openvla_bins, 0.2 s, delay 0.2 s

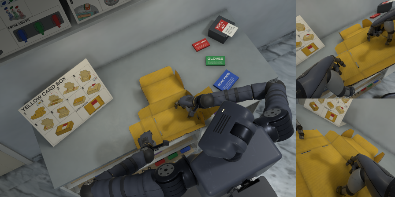R 187 71 1781, -8 57 81, -75 -58 33, 49, tips 15 3 124, 15 90 125, 6 43 75, -10 40 67, -22 39 60. L 30 223 1704, 32 29 90, 38 83 -41, 48, tips 15 -4 124, 15 -89 125, 7 -44 75, -10 -40 66, -22 -39 60. Base. Camera 2530, -9 -41 -91

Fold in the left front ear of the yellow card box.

128 128 128 128 128 128 88 128 128 128 128 128 128 128 128 128 128 128 128 128 128 128 128 103 126 128 128 128 127 128 128 128 128 128 128 128 128 128 128 128 128 128 128 128 128 128 128
